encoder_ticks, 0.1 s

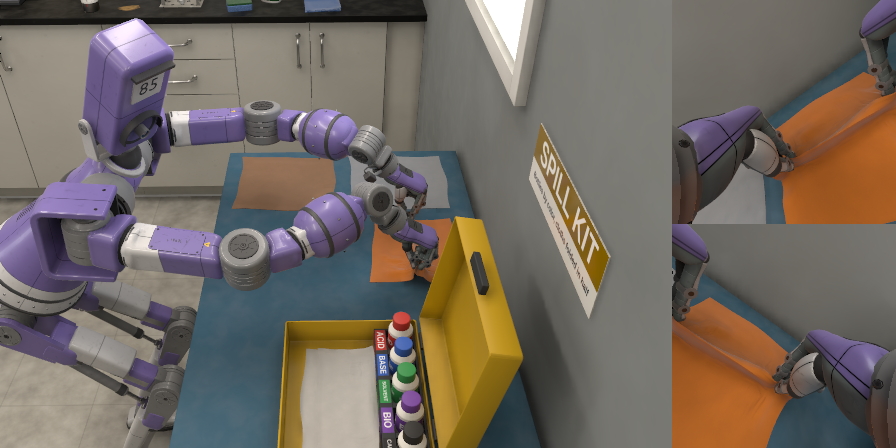R joints 122 16 -75 53 54 -66 39, 765 -93 840, 4 0 -100, 100 0 4, 0, tips 14 40 125, 25 49 125, 8 53 126, -10 43 55. L joints 125 16 -82 52 -120 64 -140, 767 89 840, 3 0 -100, -100 1 -3, 0, tips 15 -37 125, 23 -48 125, 5 -48 126, -10 -43 56. Torso joints 248. Base. Camera 563 -1210 1838, 1 78 -62, 100 -2 0
3439,2230,1194,2653,2666,1292,2495,0,14,40,125,25,49,125,8,53,126,-10,43,55,3475,2226,1113,2637,684,2771,456,0,15,-37,125,23,-48,125,5,-48,126,-10,-43,56,248,0,0,2048

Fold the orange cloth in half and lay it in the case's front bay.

3454,2238,1200,2675,2669,1269,2503,0,18,65,114,21,38,120,5,40,119,-10,42,56,3479,2236,1143,2666,665,2803,458,0,17,-62,115,20,-37,120,5,-36,120,-10,-43,56,248,0,0,2048
